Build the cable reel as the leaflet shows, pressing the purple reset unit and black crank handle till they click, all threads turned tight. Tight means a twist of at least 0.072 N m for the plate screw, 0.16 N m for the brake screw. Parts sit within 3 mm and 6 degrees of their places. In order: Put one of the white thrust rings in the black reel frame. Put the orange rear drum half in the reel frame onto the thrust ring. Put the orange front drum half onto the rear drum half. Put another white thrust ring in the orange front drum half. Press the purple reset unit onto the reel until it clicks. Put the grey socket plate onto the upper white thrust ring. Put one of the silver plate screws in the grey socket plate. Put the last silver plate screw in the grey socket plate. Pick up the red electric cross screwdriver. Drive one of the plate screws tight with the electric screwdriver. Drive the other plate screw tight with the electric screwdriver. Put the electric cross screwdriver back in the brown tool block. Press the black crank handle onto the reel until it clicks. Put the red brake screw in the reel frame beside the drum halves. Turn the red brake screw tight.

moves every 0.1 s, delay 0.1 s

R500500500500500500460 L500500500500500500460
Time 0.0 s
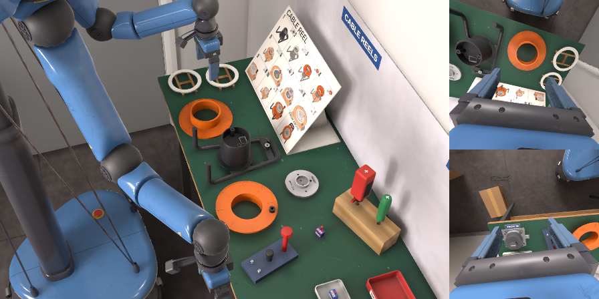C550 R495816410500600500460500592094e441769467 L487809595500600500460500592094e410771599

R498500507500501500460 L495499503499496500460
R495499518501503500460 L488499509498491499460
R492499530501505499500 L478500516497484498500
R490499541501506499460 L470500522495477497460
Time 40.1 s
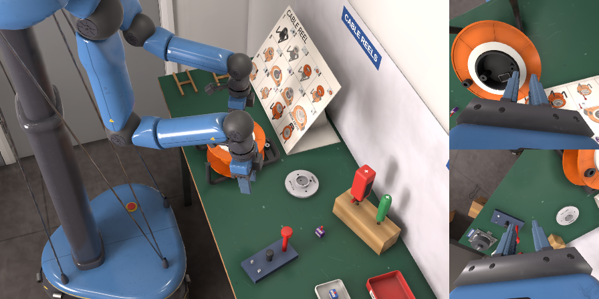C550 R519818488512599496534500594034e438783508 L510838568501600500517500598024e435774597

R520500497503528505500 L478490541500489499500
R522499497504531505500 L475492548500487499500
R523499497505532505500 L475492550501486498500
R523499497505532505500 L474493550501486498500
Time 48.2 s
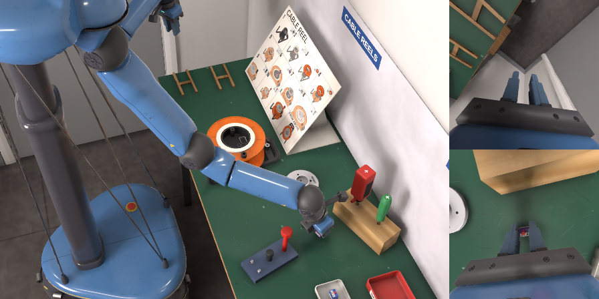C550 R572864484527594520560500420023e482790494 L453841679510599512423500564024e399806613

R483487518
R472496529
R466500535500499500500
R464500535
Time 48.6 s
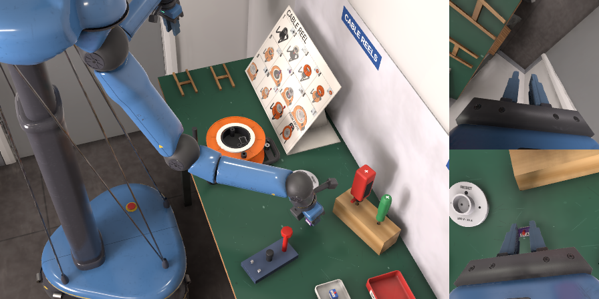C550 R562861495528594520560499420024e468798501 L453841679510599512423500564024e399806613

R460501527
R456501518501499500500
R453501509
R452501502500499500500
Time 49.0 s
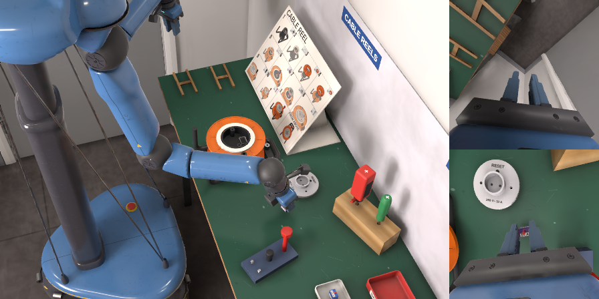C550 R543861503528594521561499420023e448805506 L453841679510599512423500564024e399806613

R454501499500499501500
R460501499500499501500
R475505500
R488509500
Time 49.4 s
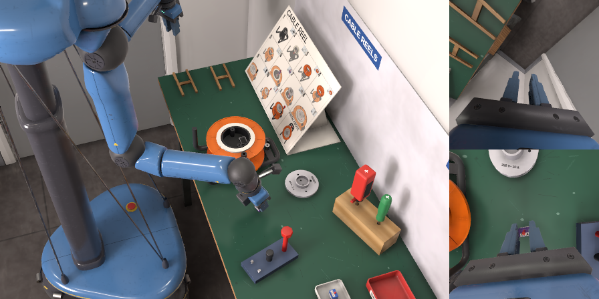C550 R526862503527594521562500421023e433806509 L453841679510599512423500564024e399806613

R496510500
R499510499
hold
R500501500
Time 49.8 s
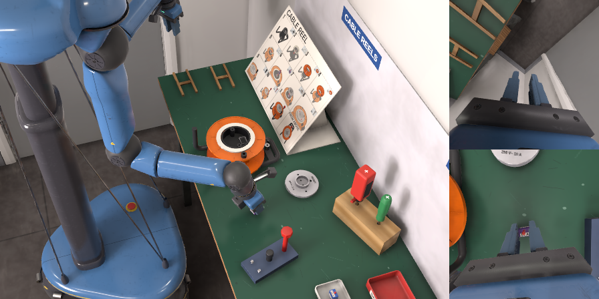C550 R525866503527594521562500421023e432806510 L453841679510599512423500564024e399806613

hold
hold
R501500500500500500515
hold
R500500500
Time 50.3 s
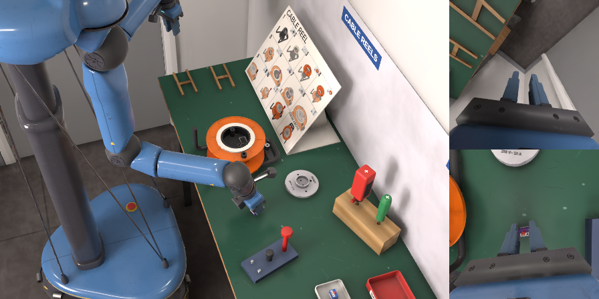C550 R525866503527594521562500421023e432806510 L453841679510599512423500564024e399806613

hold
hold
hold
R499498499
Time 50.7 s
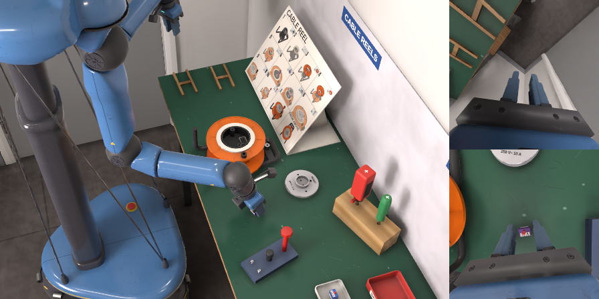C550 R525866503527594521562500421038e432806510 L453841679510599512423500564024e399806613

R497490497
R495481496500498500500
R494481497499490501500
R494485498498480501500
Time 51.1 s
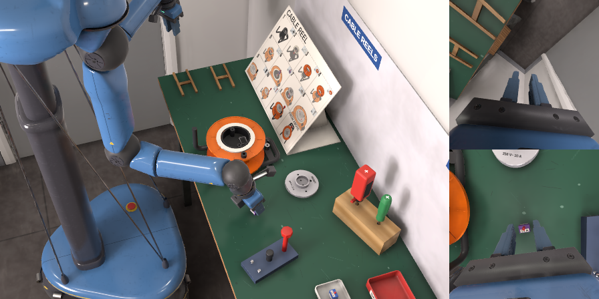C550 R524860502526594521564500423038e432806510 L453841679510599512423500564024e399806613

R496492499498472502500
R498498500497467502500
R498500501497466502500
R497500501497466502500
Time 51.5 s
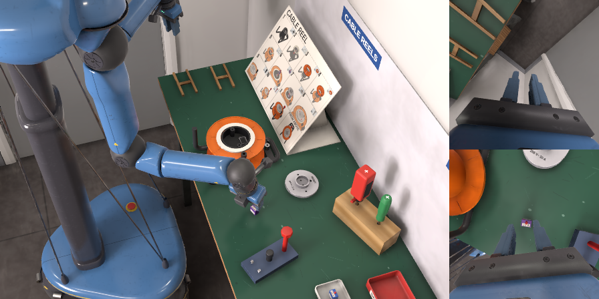C550 R522858501513596526591499458038e438806508 L453841679510599512423500564024e399806613

R498500500496465501500
R498500500496465500500
R498500499496466500500
R499500499496466500500
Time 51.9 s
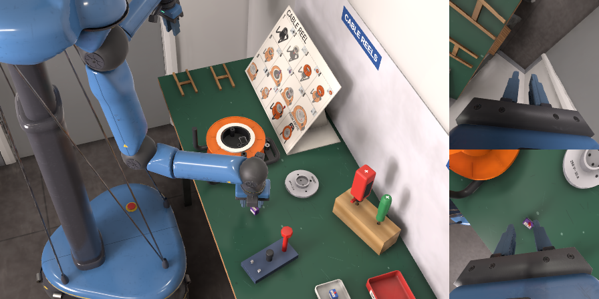C550 R521858501499597524600499509038e445805506 L453841679510599512423500564024e399806613

R499500499497468499500
R499500499497470499500
R499500499497477499500
R500500499498484499500
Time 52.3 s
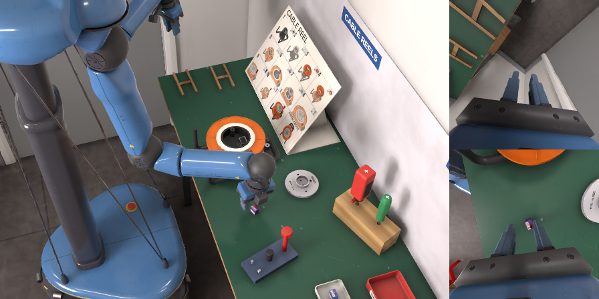C550 R521858501490598516585500553038e448805507 L453841679510599512423500564024e399806613

R500499500499492499500
R500499500
R500500500500500500500
hold
